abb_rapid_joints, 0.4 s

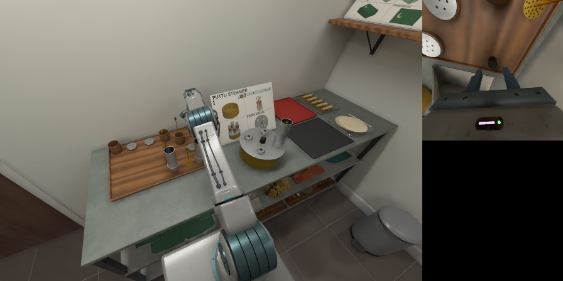R joints 3 67 -13 44 3 64 58, 774 -133 888, 7 -17 -98, 92 39 0, 48. Torso joints 530. Base. Head -23 44. Camera -1 118 1545, 66 -28 -70, -39 -92 0
MoveAbsJ [3.1,67.1,-13.1,44.2,3.4,63.8,58.1], vmax, fine, tool0;
g_MoveTo 48.0;
Set_torso [530.5];
Set_base [0.0,0.0,0.0];
Set_head [-23.1,44.4];

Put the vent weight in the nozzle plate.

MoveAbsJ [3.1,69.9,-13.0,45.0,3.6,60.2,58.6], vmax, fine, tool0;
